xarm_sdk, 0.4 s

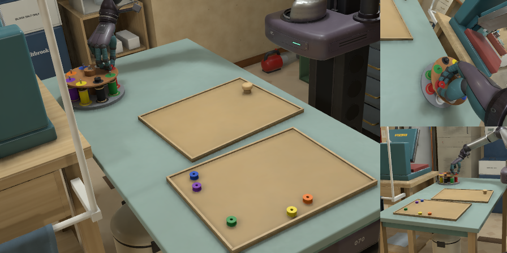R 605 -321 875, 0 0 -100, 80 60 0, 15, tips 15 31 124, 24 62 125, 6 61 125, -11 43 56, -22 41 51. Base. Camera 1058 1156 1501, -38 -77 -51, -87 49 -10
arm.set_servo_cartesian([605.4, -321.5, 874.6, -180.0, -0.1, 126.7])
arm.set_gripper_position(132)
arm.move_thumb(14.9, 31.5, 124.4)
arm.move_index(23.8, 61.5, 124.9)
arm.move_middle(6.1, 61.4, 124.5)
arm.move_ring(-10.5, 42.9, 55.8)
arm.move_little(-22.0, 41.5, 51.2)
base.move(0.0, 0.0, 0.0)

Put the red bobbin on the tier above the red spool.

arm.set_servo_cartesian([605.8, -314.0, 898.5, -180.0, -0.2, 127.2])
arm.set_gripper_position(249)
arm.move_thumb(14.9, 23.9, 124.4)
arm.move_index(23.7, 68.9, 124.9)
arm.move_middle(6.6, 68.8, 124.6)
arm.move_ring(-10.5, 41.9, 57.8)
arm.move_little(-22.0, 40.5, 54.2)
base.move(0.0, 0.2, 0.0)
